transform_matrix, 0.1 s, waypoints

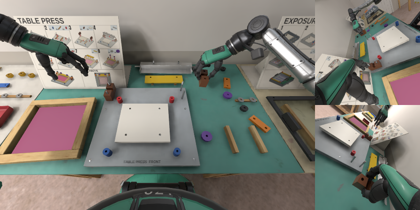R 545 -209 87, 0 0 -100, 15 99 0, 25, tips 15 28 124, 23 68 125, 6 68 125, -10 43 56, -22 42 51. L 480 323 156, 0 1 -100, -26 96 1, 89, tips 15 5 124, 24 -99 125, 6 -99 125, -10 -40 66, -21 -39 59. Base. Head 0 46. Camera 144 0 439, 57 0 -82, 0 -100 0
right matrix: -0.989 0.148 0.004 0.545 0.148 0.989 -0.003 -0.209 -0.004 -0.002 -1.000 0.087; gripper: 0.025; thumb: 0.015 0.028 0.124; index: 0.023 0.068 0.125; middle: 0.006 0.068 0.125; ring: -0.010 0.043 0.056; little: -0.022 0.042 0.051
left matrix: -0.965 -0.263 0.001 0.480 -0.263 0.965 0.007 0.323 -0.002 0.007 -1.000 0.156; gripper: 0.089; thumb: 0.015 0.005 0.124; index: 0.024 -0.099 0.125; middle: 0.006 -0.099 0.125; ring: -0.010 -0.040 0.066; little: -0.021 -0.039 0.059
base: 0.000 0.000 0.000
head: 0.001 0.808

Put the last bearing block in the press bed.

right matrix: -0.995 0.097 0.004 0.528 0.097 0.995 -0.001 -0.177 -0.004 -0.001 -1.000 0.105; gripper: 0.009; thumb: 0.016 0.044 0.119; index: 0.023 0.061 0.123; middle: 0.005 0.060 0.122; little: -0.021 0.040 0.052
left matrix: -0.964 -0.267 0.001 0.481 -0.267 0.964 0.008 0.323 -0.004 0.008 -1.000 0.156; little: -0.021 -0.040 0.059
head: 0.002 0.796
